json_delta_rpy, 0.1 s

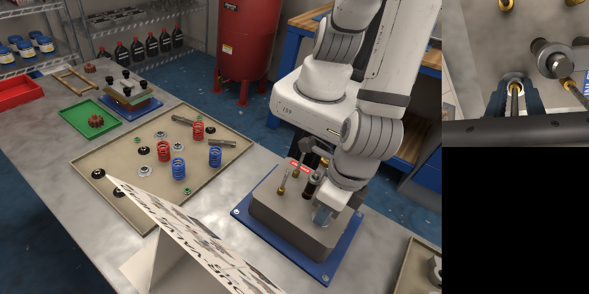R 449 200 100, 0 0 -100, -100 1 0, 23. Base. Camera 841 207 570, -59 -44 -68, -64 77 6

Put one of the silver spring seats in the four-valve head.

{"arm": {"grip": 0.35}}
